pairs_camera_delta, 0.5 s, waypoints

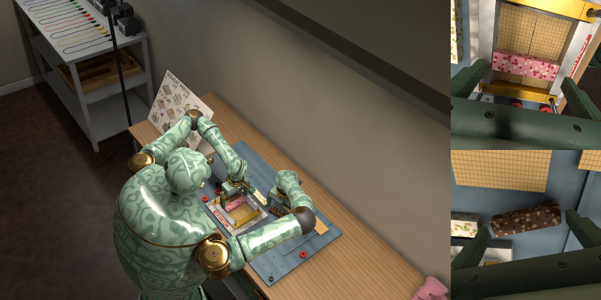R 241 265 1774, -2 70 71, 80 44 -40, 109. L 39 214 1764, -2 70 71, -81 40 -42, 110. Base. Camera 2354, 2 -70 -71

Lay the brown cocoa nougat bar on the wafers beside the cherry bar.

R: position x=+0 y=+6 z=+7 rotation rx=+0.0 ry=-0.1 rz=+0.1 grip=-8 | L: position x=-83 y=-70 z=+23 rotation rx=-4.1 ry=+17.8 rz=+18.9 grip=+1 | base forward=+0 left=+0 turn_left=+0.0
